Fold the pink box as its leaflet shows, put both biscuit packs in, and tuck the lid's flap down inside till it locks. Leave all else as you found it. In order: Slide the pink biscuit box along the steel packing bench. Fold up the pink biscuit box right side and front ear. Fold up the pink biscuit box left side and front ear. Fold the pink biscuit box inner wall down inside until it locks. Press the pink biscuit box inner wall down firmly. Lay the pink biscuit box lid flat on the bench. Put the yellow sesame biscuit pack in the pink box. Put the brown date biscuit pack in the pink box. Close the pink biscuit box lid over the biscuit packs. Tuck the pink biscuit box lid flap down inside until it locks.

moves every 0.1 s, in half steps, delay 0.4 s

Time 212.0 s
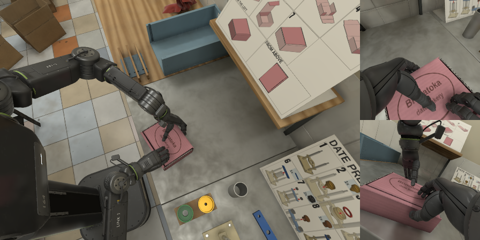C567 R474691294524586544583458537045t513511604i517568605m503569605r489569602l477571592e442674190 L490690311491584447415466459080t512510603i518412605m503411605r490410602l476412586e409641366

Rt500500501
Rt500499500
Rt500498500
hold
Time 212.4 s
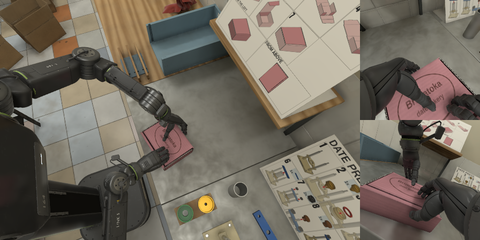C567 R473691293524586544583458537044t513512604i517568605m503569605r489569602l477571592e441674190 L491690311491584447415466459080t512510603i518411604m503411605r490410602l476412586e410641366

hold
R492482494500498500500t500494500i500505500m500505500r500506500l500505500 L505482503
R490466484500494500500t500489500i500511500m500511500r500511500l500510498 L510464508
R498452461502484501500t500486500i500513500m500514500r500513500l500512496 L511440512501500498500e511470510
R511450439503474505500i500511500r500510500 L501426512503500495500e503464518
R528452416504464509500 L485426521505502486500
R536454402505458511500i500502500e559372362 L463436532508504477500
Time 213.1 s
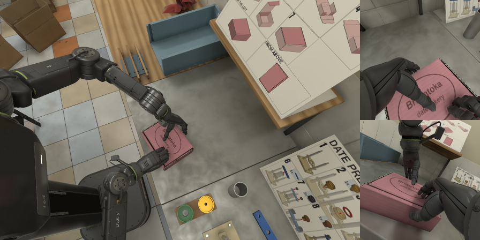C567 R473691293524586544583458537047t513509605i517569605m503569605r489570602l477572592e441674189 L491690312491584447415466459080t512510603i518411604m503411605r490410602l476412586e410641366

R540456392505454513500 L444450548510506468500
R541456396505456513500 L432460557513506462500
R530468424505470511500 L425466561514508459500
R518480458504484507500 L424470564515508457500
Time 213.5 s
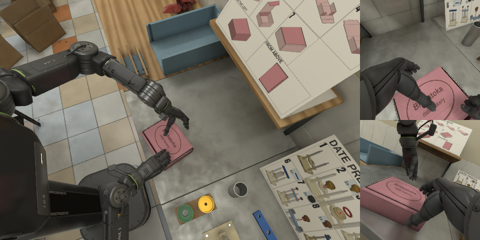C567 R474683285516586548579459547075t513495605i518584605m503583605r489583603l477582589e447666178 L492679314494585448414469459080t512510603i518411604m503411605r490410602l476412586e410636368

L424470564515510457500
R501498496 L424472564515508457500
L424470564515508455500
L428472558515508457500
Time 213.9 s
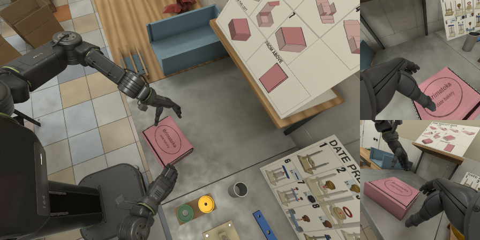C567 R480676269498585552568463564076t513495605i518584605m503583605r489584603l477582589e454642157 L483672323510588454409490460080t512510603i518411604m503411605r490410602l476412586e394632377

L446480539511508470500
hold
hold
hold
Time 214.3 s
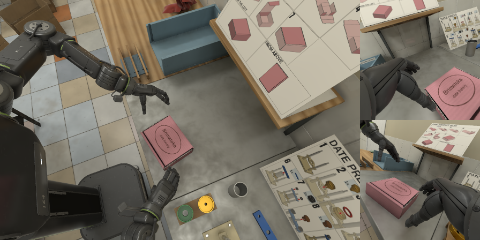C567 R481675267495585553567463565076t513495605i518584605m503583605r489584603l477582589e454639155 L471666334531587462408517464080t512510603i518411604m503411605r490410602l476412586e371625382

hold
hold
hold
hold
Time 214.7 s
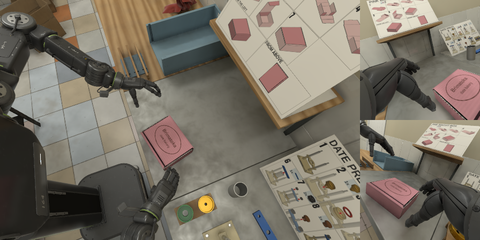C567 R481675267496585553567463565076t513495605i518584605m503583605r489584603l477582589e454639155 L465664339541584465410531469080t512510603i518411604m503411605r490410602l476412586e361619382

L496500499
hold
hold
L498498499
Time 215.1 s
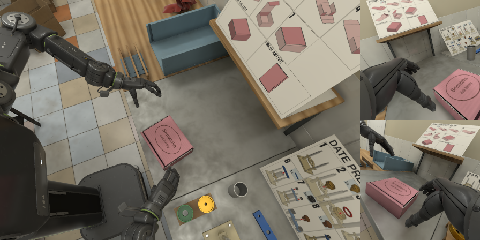C567 R481676267495585553567463565076t513495605i518584605m503583605r489584603l477582589e454639155 L465664339541584465410531469080t512510603i518411604m503411605r490410602l476412586e361619382

hold
hold
hold
hold
hold
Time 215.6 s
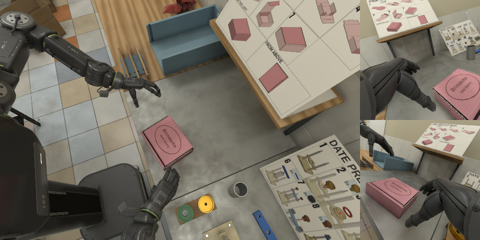C567 R481676267495585553567463565076t513495605i518584605m503583605r489584603l477582589e454639155 L465664339541584465410531469080t512510603i518411604m503411605r490410602l476412586e361618382

hold
hold
hold
hold
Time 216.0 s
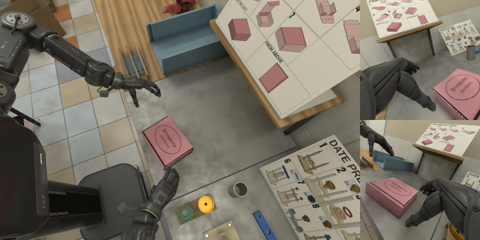C567 R481676267495585553567463565076t513495605i518584605m503583605r489584603l477582589e454639155 L465664339541584465410531469080t512510603i518411604m503411605r490410602l476412586e361618382

hold
hold
hold
hold
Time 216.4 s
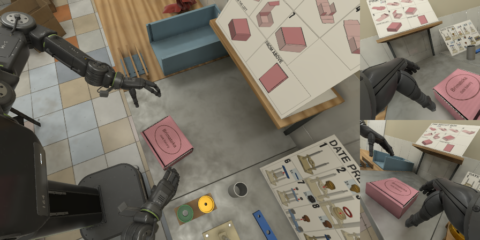C567 R481676267495585553567463565076t513495605i518584605m503583605r489584603l477582589e454639155 L465664339541584465410531469080t512510603i518411604m503411605r490410602l476412586e361618382

done
